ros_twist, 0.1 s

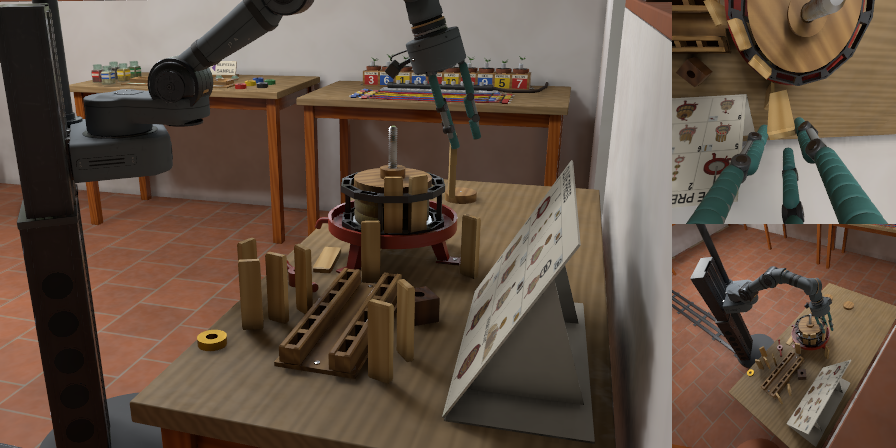R 669 -369 275, 28 -13 -95, -6 99 -15, 42. Base. Camera 12 -1556 556, 30 90 -32, 95 -33 -2

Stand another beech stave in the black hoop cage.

twist: {linear: {x: 0.025, y: 0.177, z: 0.048}, angular: {x: 0.00, y: -0.01, z: 0.11}}
gripper: {position: 0.031}
cmd_vel: {linear: {x: 0.000, y: 0.000}, angular: {z: 0.00}}
